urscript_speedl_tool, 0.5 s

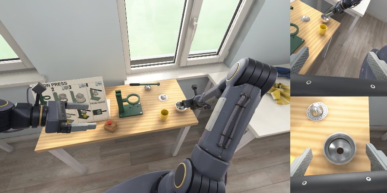R 267 689 574, -20 78 60, 95 0 31, 100. L -202 395 269, 79 51 35, 52 -22 -83, 110. Base. Camera 801, 0 74 67, 100 0 0

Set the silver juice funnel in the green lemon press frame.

speedl(in_tool([-0.028, 0.001, 0.103, 0.00, 0.00, 0.00]), a=5) # right
rq_move(23) # right
speedl(in_tool([0.000, 0.000, 0.000, 0.00, 0.00, 0.00]), a=5) # left
rq_move(0) # left
set_base([0.000, 0.000, 0.000])
